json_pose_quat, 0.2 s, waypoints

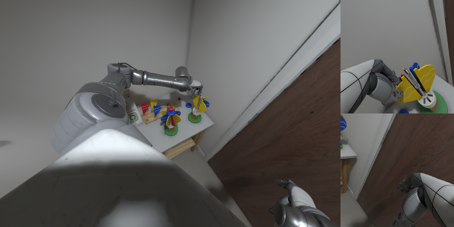R 409 -264 1020, 0 0 -100, 100 0 0, 104, tips 9 -10 133, 25 112 135, 7 113 135, -11 113 131. L 679 331 993, 3 -7 -100, -91 42 -6, 0, tips 18 -45 134, 25 -61 136, 6 -58 133, -11 -43 71. Base. Head 43 54. Camera 108 52 1603, 43 40 -81, 69 -73 0
{"right": {"position": [0.409, -0.264, 1.020], "rotation": [0.000, -0.707, -0.707, 0.001], "gripper": 0.104, "thumb": [0.009, -0.010, 0.133], "index": [0.025, 0.112, 0.135], "middle": [0.007, 0.113, 0.135], "ring": [-0.011, 0.113, 0.131]}, "left": {"position": [0.679, 0.331, 0.993], "rotation": [0.005, 0.538, -0.842, 0.037], "gripper": 0.000, "thumb": [0.018, -0.045, 0.134], "index": [0.025, -0.061, 0.136], "middle": [0.006, -0.058, 0.133], "ring": [-0.011, -0.043, 0.071]}, "base": [0.000, 0.000, 0.000], "head": [0.757, 0.939]}

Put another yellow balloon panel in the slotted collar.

{"left": {"position": [0.680, 0.332, 0.987], "rotation": [0.004, 0.539, -0.842, 0.037], "thumb": [0.020, -0.058, 0.128], "index": [0.024, -0.056, 0.134], "middle": [0.006, -0.052, 0.130], "ring": [-0.011, -0.044, 0.070]}}
